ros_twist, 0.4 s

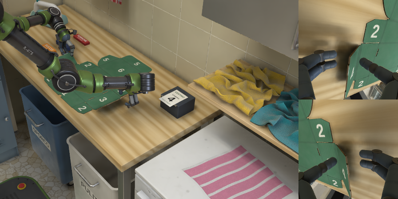R 599 -256 35, -1 39 -92, 1 -92 -39, 45, tips 0 -32 129, 12 30 131, -12 31 131. L 597 236 35, 0 -39 -92, 0 -92 39, 45, tips 0 31 129, 12 -31 131, -12 -30 131. Base. Camera -244 -1383 1102, 53 60 -60, 76 -64 3

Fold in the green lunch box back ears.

right_twist: {linear: {x: 0.083, y: 0.150, z: -0.025}, angular: {x: -0.46, y: 0.00, z: 0.01}}
right_gripper: {position: 0.046}
right_thumb: {thumb_x: 0.000, thumb_y: 0.000, thumb_z: 0.000}
right_index: {index_x: 0.000, index_y: 0.000, index_z: 0.000}
right_middle: {middle_x: 0.000, middle_y: 0.000, middle_z: 0.000}
left_twist: {linear: {x: 0.085, y: -0.146, z: -0.024}, angular: {x: 0.45, y: 0.01, z: 0.00}}
left_gripper: {position: 0.045}
left_thumb: {thumb_x: 0.000, thumb_y: 0.000, thumb_z: 0.000}
left_index: {index_x: 0.000, index_y: 0.000, index_z: 0.000}
left_middle: {middle_x: 0.000, middle_y: 0.000, middle_z: 0.000}
cmd_vel: {linear: {x: 0.000, y: 0.000}, angular: {z: 0.000}}
